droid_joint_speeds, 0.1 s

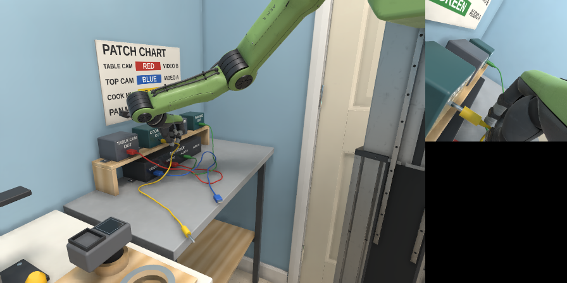R joints 6 42 61 -114 131, 237 -600 923, -29 -20 -94, -84 -41 35, 3, tips 15 37 125, 25 54 126, 6 56 127, -10 40 66. Torso joints 866. Base. Camera 610 157 1174, -56 -78 -29, -81 58 -1

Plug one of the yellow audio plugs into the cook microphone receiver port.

[0.02, 0.02, -0.03, 0.02, -0.03, 1.00, 0.001, 0.025, -0.006, -0.007, 0.044, 0.004, 0.001, -0.016, 0.005, 0.000, 0.000, 0.000, 0.000, 0.000, 0.000, 0.00]
